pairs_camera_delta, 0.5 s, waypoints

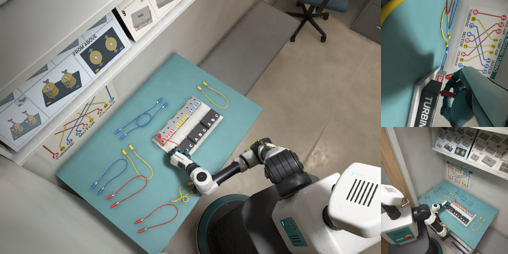R -53 103 1290, 0 -61 79, -99 -10 -8, 0, tips 13 39 104, 18 59 108, 6 45 62, -10 43 56, -22 42 51. Base. Camera 1272, 5 -41 -91

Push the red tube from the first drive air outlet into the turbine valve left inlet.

position x=+7 y=+1 z=+11 rotation rx=+0.0 ry=+1.2 rz=-0.2 thumb thumb_x=+8 thumb_y=+21 thumb_z=-14 index index_x=+6 index_y=-26 index_z=-19 middle middle_x=+0 middle_y=+0 middle_z=+0 ring ring_x=+0 ring_y=-1 ring_z=+0 little little_x=+0 little_y=+0 little_z=+0 | base forward=+0 left=-1 turn_left=+0.0
